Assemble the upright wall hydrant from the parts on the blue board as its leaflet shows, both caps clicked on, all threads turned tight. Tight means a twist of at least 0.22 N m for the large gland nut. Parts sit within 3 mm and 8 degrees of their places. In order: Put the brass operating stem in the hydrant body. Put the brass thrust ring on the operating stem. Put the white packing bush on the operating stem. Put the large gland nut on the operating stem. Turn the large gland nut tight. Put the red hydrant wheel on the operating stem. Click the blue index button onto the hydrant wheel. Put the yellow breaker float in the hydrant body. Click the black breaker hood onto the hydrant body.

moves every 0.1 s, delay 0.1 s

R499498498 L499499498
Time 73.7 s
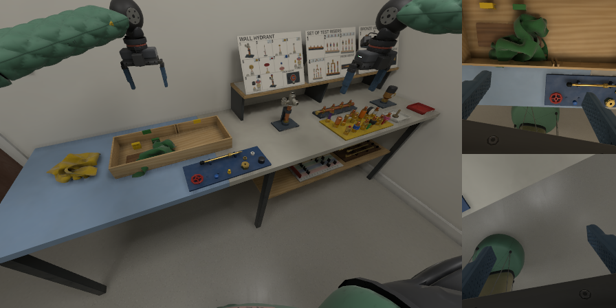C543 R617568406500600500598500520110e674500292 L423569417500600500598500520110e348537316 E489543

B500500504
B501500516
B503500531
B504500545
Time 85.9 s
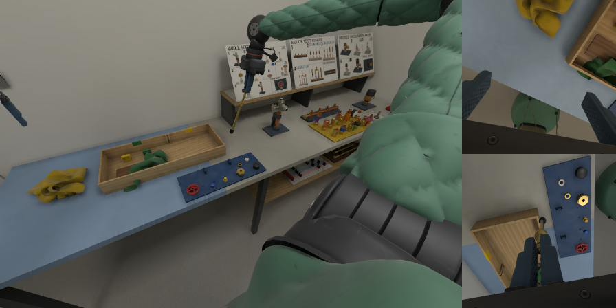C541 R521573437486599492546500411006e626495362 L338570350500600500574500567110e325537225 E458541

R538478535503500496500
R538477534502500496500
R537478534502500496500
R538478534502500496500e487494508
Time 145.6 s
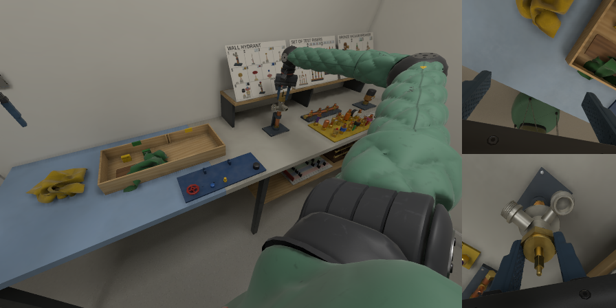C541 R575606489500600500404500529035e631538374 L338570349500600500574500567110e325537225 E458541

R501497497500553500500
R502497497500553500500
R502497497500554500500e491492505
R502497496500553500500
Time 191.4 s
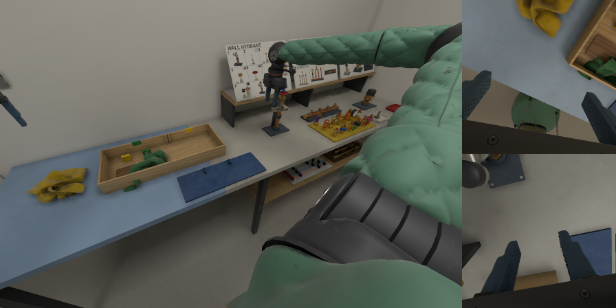C541 R552596456500600501546501411047e637520364 L338569350500600500574500567110e325537225 E458541

hold
hold
R500498498
hold
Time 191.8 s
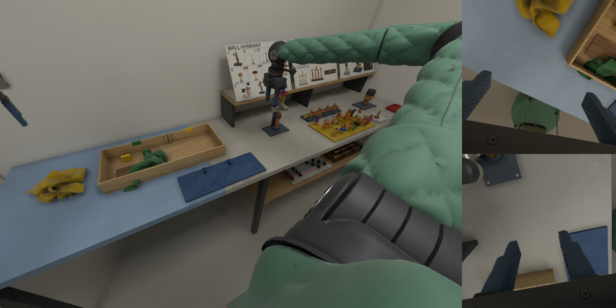C541 R551596454500600500546500411047e638518362 L338569350500600500574500567110e325537225 E458541

hold
R500497497
R499497497
hold
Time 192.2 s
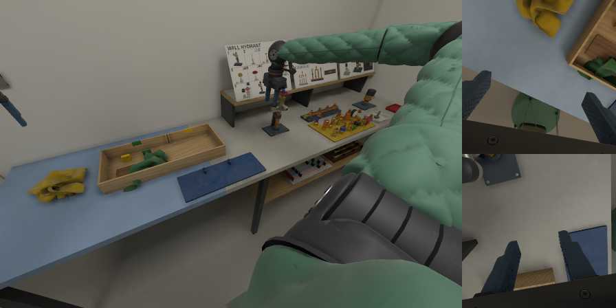C541 R551595454500600500546500411047e638518362 L338569350500600500574500567110e325537225 E458541

hold
hold
hold
hold
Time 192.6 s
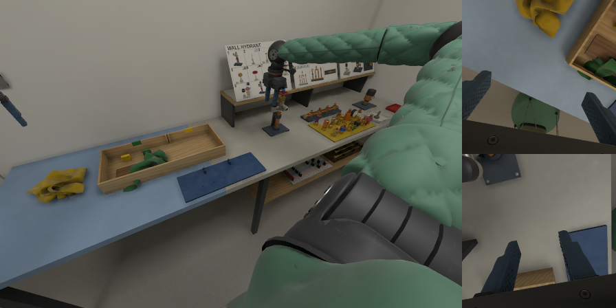C541 R551595454500600500546500411047e638518362 L338569350500600500574500567110e325537225 E458541

hold
hold
hold
hold
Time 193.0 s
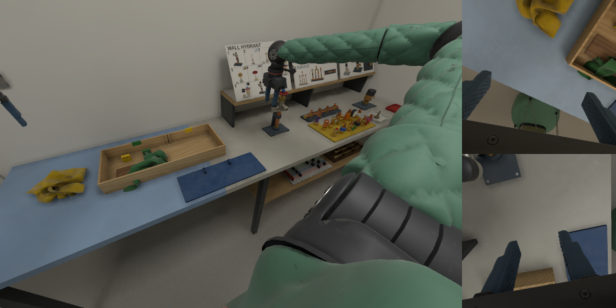C541 R551595454500600500546500411047e638518362 L338569350500600500574500567110e325537225 E458541

done
